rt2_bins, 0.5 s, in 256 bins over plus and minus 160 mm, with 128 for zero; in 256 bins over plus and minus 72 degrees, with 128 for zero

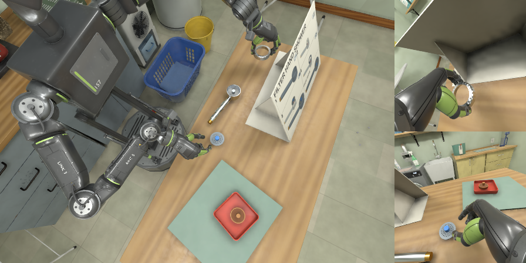R 521 -70 69, 40 58 -71, 82 -57 0, 18, tips 15 24 124, 15 70 125, 7 44 74, -10 41 66, -22 39 60. L 606 382 102, 1 0 -100, -94 -35 0, 61, tips 15 -7 124, 24 -83 125, 6 -84 126, -10 -43 56, -22 -41 51. Base. Camera 631 -249 783, -21 27 -94, 92 38 -9

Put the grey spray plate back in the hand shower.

0 150 159 100 128 128 128 204 128 128 128 128 128 128 128 128 128 128 128 128 128 128 128 128 128 128 128 128 128 132 128 128 128 128 128 128 128 128 128 128 128 128 128 128 128 128 128 128
